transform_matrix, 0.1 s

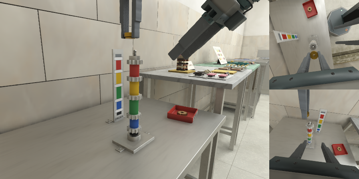R 507 119 311, 70 -14 -70, -20 -98 0, 66. L 653 154 367, 0 1 -100, -97 23 0, 33. Base. Camera 385 588 318, 49 -84 -23, -86 -50 1
right matrix: 0.688 -0.198 0.698 0.507 -0.141 -0.980 -0.139 0.119 0.712 -0.003 -0.702 0.311; gripper: 0.066
left matrix: -0.226 -0.974 -0.001 0.653 -0.974 0.226 0.009 0.154 -0.009 0.002 -1.000 0.367; gripper: 0.033
base: 0.000 0.000 0.000

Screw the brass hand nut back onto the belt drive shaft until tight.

right matrix: 0.691 -0.202 0.694 0.499 -0.142 -0.979 -0.144 0.117 0.708 0.001 -0.706 0.311
left matrix: -0.226 -0.974 0.000 0.649 -0.974 0.226 0.003 0.132 -0.003 0.001 -1.000 0.351; gripper: 0.001
